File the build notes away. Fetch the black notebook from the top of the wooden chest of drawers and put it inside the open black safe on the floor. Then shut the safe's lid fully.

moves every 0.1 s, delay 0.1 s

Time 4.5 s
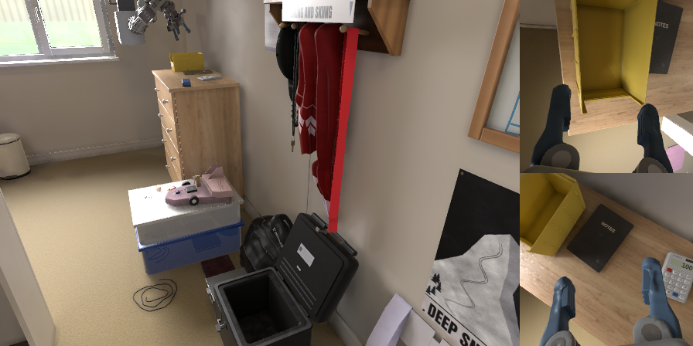C526 R373530858531581550591490460072e336501781 L342545937530593479513475404072e285481987

hold
B498498503
B492493510
B483487519
B474480529
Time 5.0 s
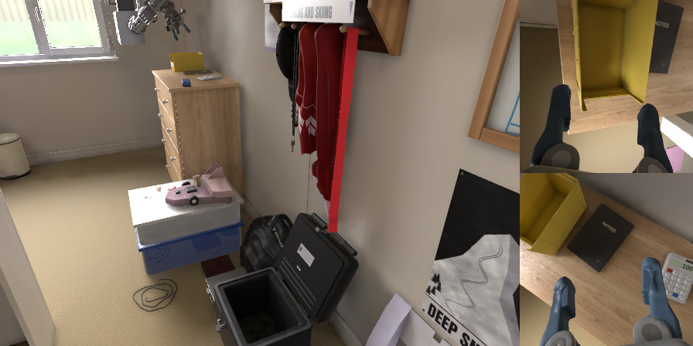C526 R372530858530581550592490462072e337501781 L340545936530593480514475404072e283481986

B467473538
B461467546
B456463552
B452460557
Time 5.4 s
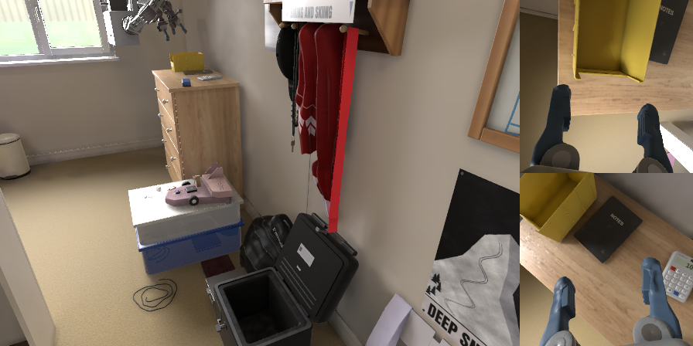C526 R366530853524581553596490473072e339501773 L324545927533593484526475407072e264481971

B450457560
B449456562
B449456562
B450457560
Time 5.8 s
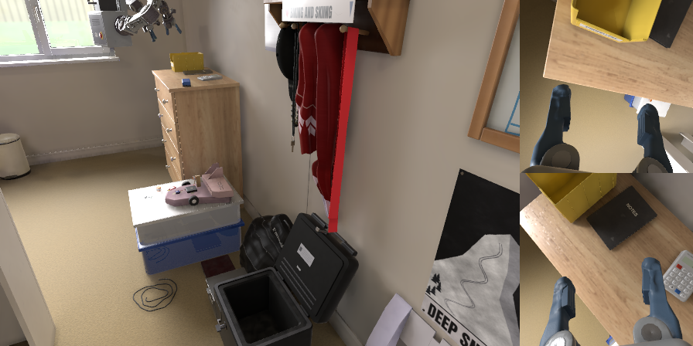C526 R358530844513581557599490491072e346501761 L304545909535593490542474413072e236481943

B453460556
B457464551
B463468545
B469474538
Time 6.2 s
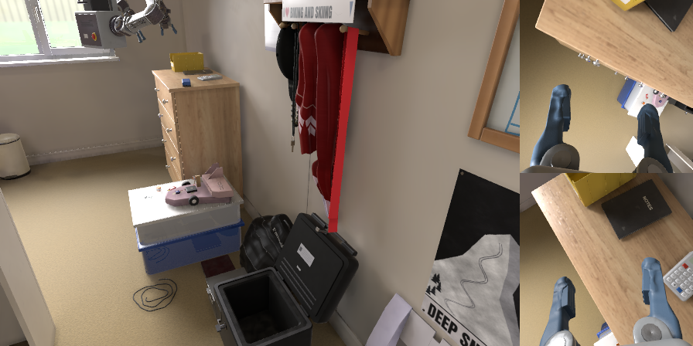C526 R352530835504581558599490507072e354501751 L288545891536593496556475421072e215481912

B476480529
B484487519
B492494509
hold
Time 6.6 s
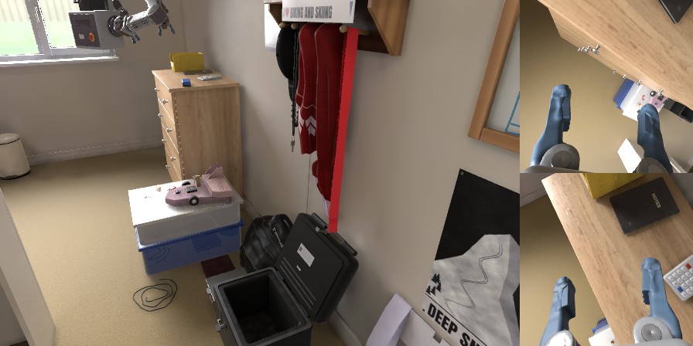C526 R350530830500581558598490515072e359501746 L282545881537593498562475426072e207481894

hold
hold
hold
R504505507499502500500 L502502502502501500500
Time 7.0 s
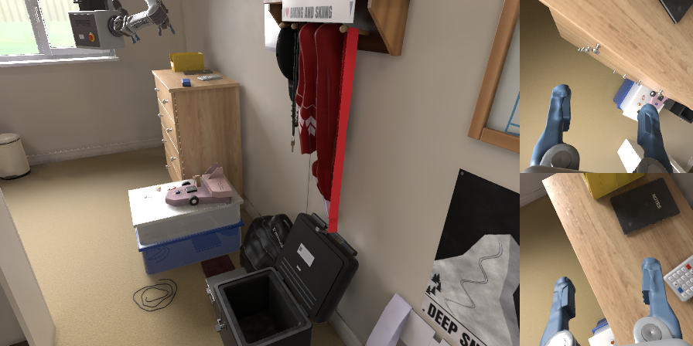C526 R350530831500581558598490515072e360501746 L282545881536593499562475426072e206481893

R509511516498503501500 L504504505504503499500
R518521530497506502500 L508508510509506498500
R525529541496509502500 L511512515513508497497
R531536550496511502500 L514514518516510496500
